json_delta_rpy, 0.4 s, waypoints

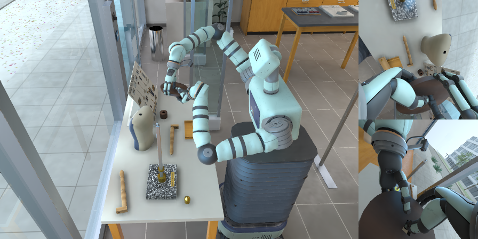R 530 -112 391, 0 0 -100, 51 86 0, 43, tips 13 11 104, 18 66 105, 4 66 105. L 497 -114 386, 52 -86 0, 1 0 100, 21, tips 13 -23 104, 18 -56 105, 3 -57 105. Base. Camera 522 1017 1142, -2 -77 -64, -100 4 -1

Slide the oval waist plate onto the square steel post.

{"right": {"position": {"x": -0.1, "y": -0.1, "z": 0.3}, "rotation": {"roll": -0.1, "pitch": 0.0, "yaw": 0.0}, "grip": 0.35, "thumb": {"thumb_x": 0.9, "thumb_y": 16.4, "thumb_z": -2.2}, "index": {"index_x": -0.5, "index_y": -11.8, "index_z": -1.9}, "middle": {"middle_x": 0.0, "middle_y": -5.8, "middle_z": -1.0}}, "left": {"position": {"x": -0.2, "y": 0.1, "z": 0.0}, "grip": 0.12, "thumb": {"thumb_x": 0.1, "thumb_y": -6.1, "thumb_z": 0.0}, "index": {"index_x": 0.0, "index_y": 8.1, "index_z": 0.1}, "middle": {"middle_x": 0.0, "middle_y": 6.5, "middle_z": 0.0}}, "base": {"forward": 0.0, "left": -0.1, "turn_left": 0.0}}
